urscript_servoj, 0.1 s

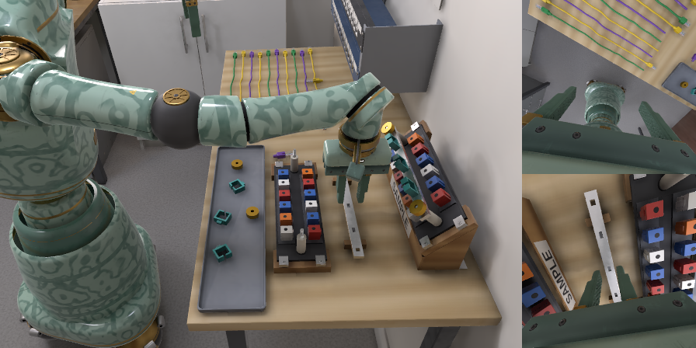R joints 99 38 -82 36 118 -109 -42, 659 -454 48, 0 0 -100, -96 27 0, 27. L joints 136 21 -99 101 -94 106 -136, 457 48 227, 0 0 -100, 0 -100 0, 110. Torso joints 204. Camera 360 -968 625, 18 72 -67, 96 -27 -4
servoj([1.7359, 0.6658, -1.4263, 0.6260, 2.0669, -1.9070, -0.7277]) # right
rq_move(192) # right
servoj([2.3775, 0.3601, -1.7279, 1.7692, -1.6399, 1.8436, -2.3694]) # left
rq_move(0) # left
set_torso([0.204])

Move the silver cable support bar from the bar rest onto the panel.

servoj([1.7275, 0.6665, -1.4255, 0.6275, 2.0607, -1.8959, -0.7312]) # right
